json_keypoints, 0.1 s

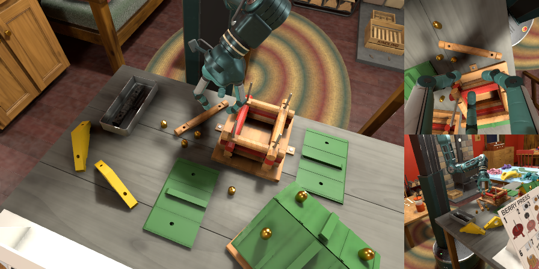R 395 -52 111, 1 -2 -100, -22 97 -3, 47, tips 0 -32 152, 27 16 152, -28 16 152. Base. Camera 818 -150 590, -56 8 -82, 10 99 2
{"arm": {"points": [393.8, -49.3, 231.4, 402.7, -84.6, 112.3, 387.7, -19.7, 110.6], "thumb": [0.0, -31.8, 152.1], "index": [27.0, 15.6, 152.3], "middle": [-27.6, 16.0, 152.1]}, "base": [0.0, 0.0, 0.000]}

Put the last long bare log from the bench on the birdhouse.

{"arm": {"points": [371.5, -92.0, 196.6, 374.7, -126.5, 76.9, 368.3, -59.9, 76.3], "thumb": [0.0, -32.1, 152.6], "index": [26.6, 15.9, 152.4], "middle": [-27.6, 15.8, 152.2]}, "base": [0.2, 0.0, 0.000]}
